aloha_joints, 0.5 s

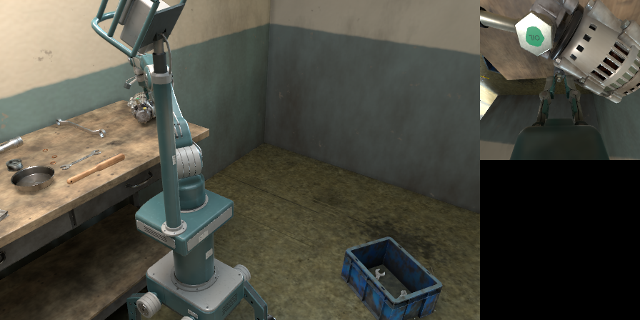R joints 28 43 56 -11 84 71, 554 -333 1035, -13 -15 -98, 98 -14 -11, 14. Base. Camera -893 938 1748, 50 -71 -49, -81 -58 1
[0.497, 0.749, 0.971, -0.193, 1.464, 1.232, 0.21, 0.000, 0.000, 0.000]

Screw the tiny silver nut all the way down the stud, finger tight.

[0.499, 0.735, 0.995, -0.191, 1.452, 1.876, 0.01, 0.000, 0.000, 0.000]
